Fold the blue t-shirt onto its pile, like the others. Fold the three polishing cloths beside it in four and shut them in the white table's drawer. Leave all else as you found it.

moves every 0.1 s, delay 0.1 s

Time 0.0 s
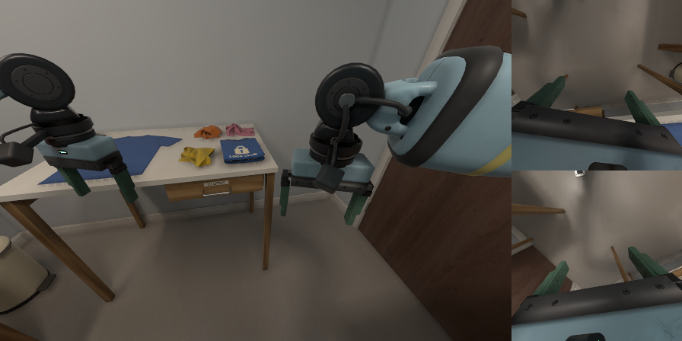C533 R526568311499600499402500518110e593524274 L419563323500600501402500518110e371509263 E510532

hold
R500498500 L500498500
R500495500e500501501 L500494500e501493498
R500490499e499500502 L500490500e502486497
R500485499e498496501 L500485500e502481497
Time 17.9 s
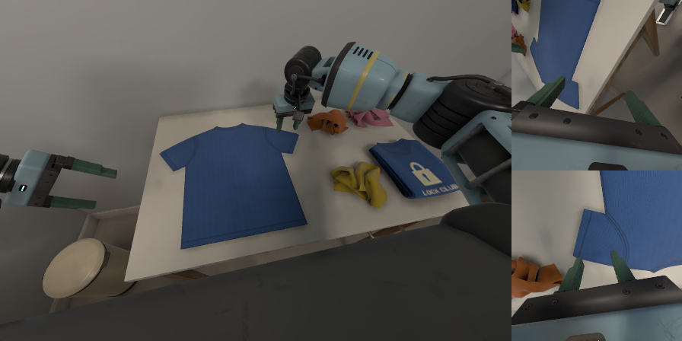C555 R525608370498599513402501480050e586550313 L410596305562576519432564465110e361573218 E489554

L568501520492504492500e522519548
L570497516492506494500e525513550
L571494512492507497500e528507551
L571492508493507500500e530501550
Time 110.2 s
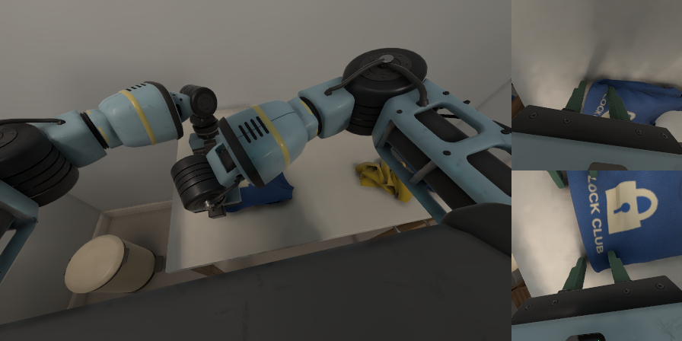C555 R476618302502597525598493519041e544541314 L470616335512597478598493521038e415552288 E489554

R500502500 L500503499
R500503501
L500503499
R500502500
hold
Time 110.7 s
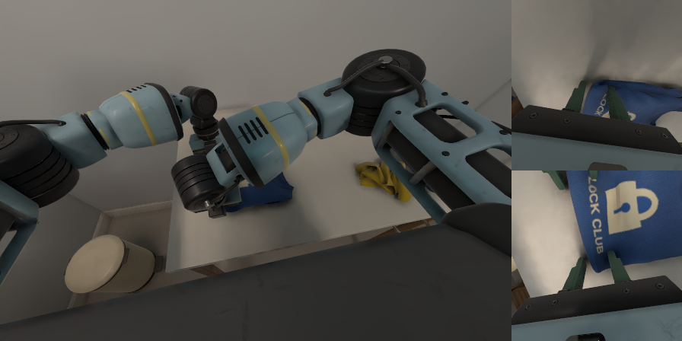C555 R476618302502597525598493519041e544542315 L470617335512597478598493521038e415553288 E489554

L500504499
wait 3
R500503501
R500503501500500501494 L500503499499500500495
R501502501 L501503500
R502502501500500500494 L502503500499500501491
R502502501 L502503500
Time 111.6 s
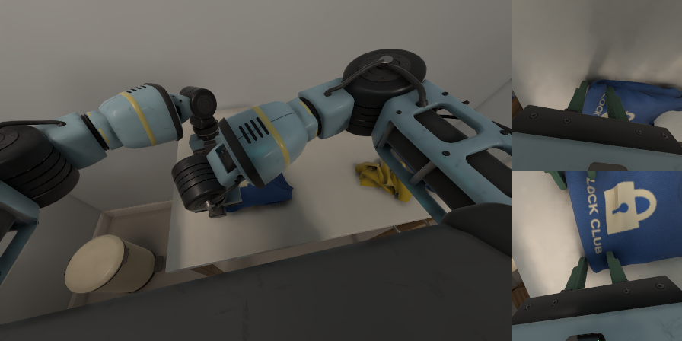C555 R476618302502597525598493519035e544542315 L470617335513597478597492521033e415553288 E489554

R502502501500500501493 L502504500500500501493
R503503501 L502503500
R503503501500500500495 L502503500500500501496
R503502501 L502504500
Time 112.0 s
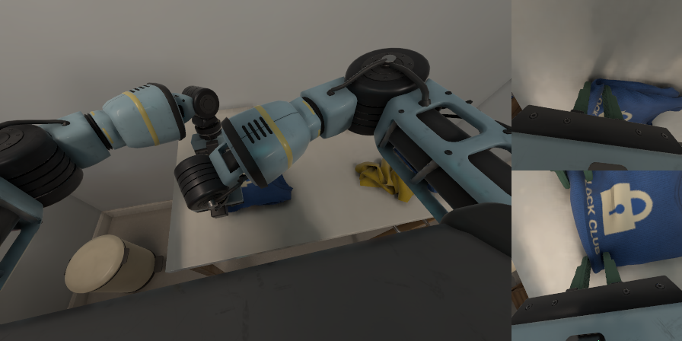C555 R477618302501597525598494519024e545541315 L471617335512597478597492521023e416553288 E489554

R503503501499500500495 L502503500499500500495
R503503501 L503503500
R503502501500500501494 L503503500500500501495
R504502501 L503503500
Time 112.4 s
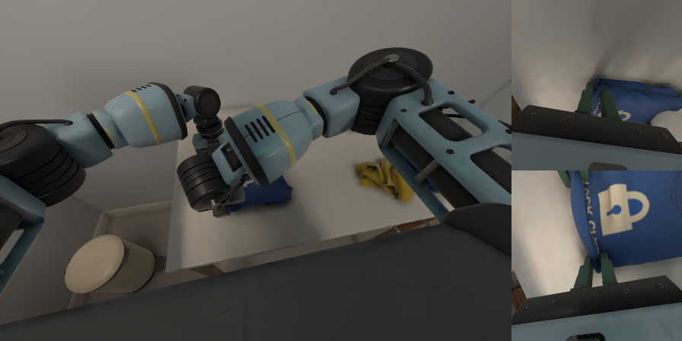C555 R478618302502597525598493519015e546541315 L472617335512597478597492521015e417553289 E489554

R504503501500500500494 L503503500500500500494
R503503501500500500494 L504503501500500500494
R503503501
hold
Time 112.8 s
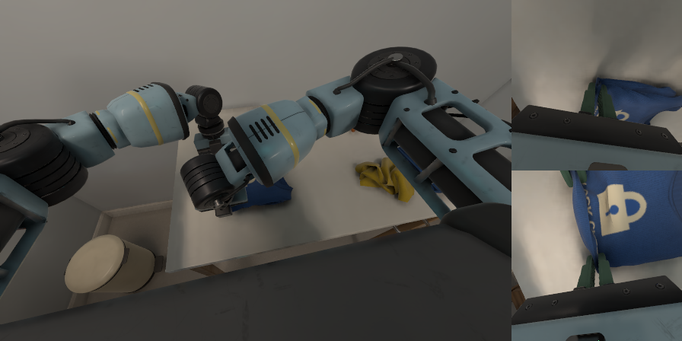C555 R479618302501597525598494519009e548541315 L473617336512597478597493521008e418553289 E489554

L501504500
hold
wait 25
R503497501499500499500 L502498500499501500500
R504491501 L504491501499501501500
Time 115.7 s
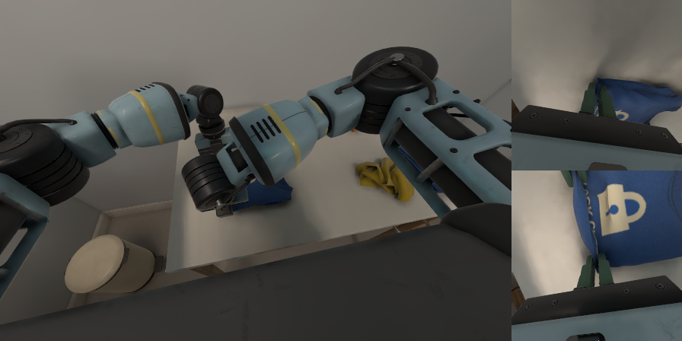C555 R480618303501597525598494519008e548541315 L474616336512597478598493521008e419553289 E489554

R505483502 L506483502
R506476501 L506476502500500501500
R506474501499500501500 L506473501499501502500
R506475501499500501500 L506474501499501502500
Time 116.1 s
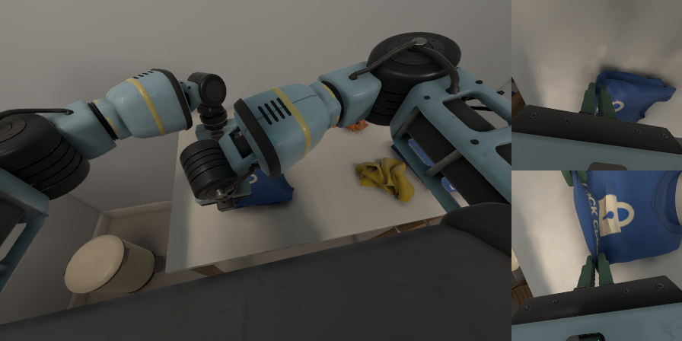C555 R482609303501597524598494519008e551537315 L476608336510597477598495520008e421550289 E489554

R507474501500500502500 L507474502499500502500e512483503
R507474501500500502500 L507474502499500502500
R507475501499500502500 L508474502500500502500
R507475501 L508475502500500502500
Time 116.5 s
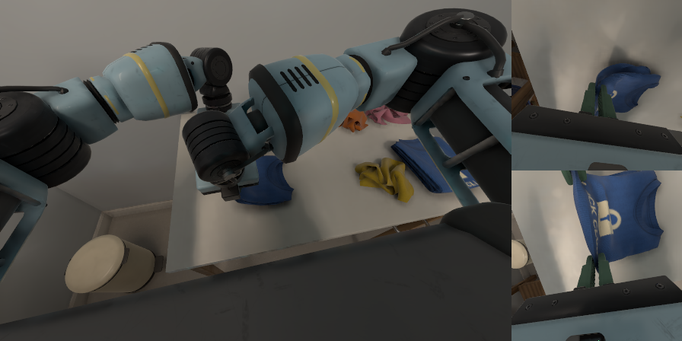C555 R485598304499597524598497519008e557531315 L479597337507597476598498520008e425543291 E489554

R507474502500499501500 L507475503500501502500
R506474501500499501500e511483496 L506475502
R505474502 L506474502500500501500e511486500
R504474502 L506474503e513484499
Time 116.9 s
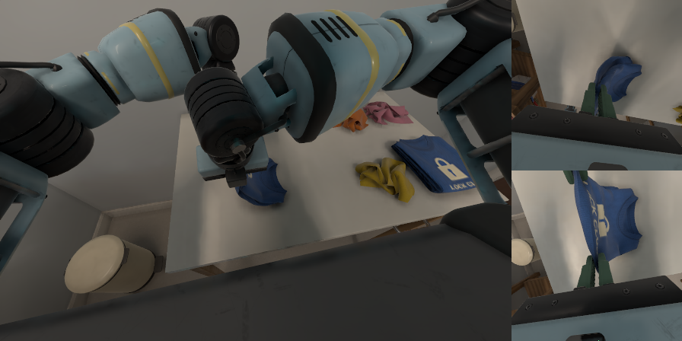C555 R488586304497597524598498520008e563524314 L482585337504597476598500519008e431537291 E489554

R504474503 L506474504e514485499
R505475503 L505475504e513488498
R505474504499499500500 L503474504500498500500e512488499
R506474504499497500500 L501474503500496500500e510487497
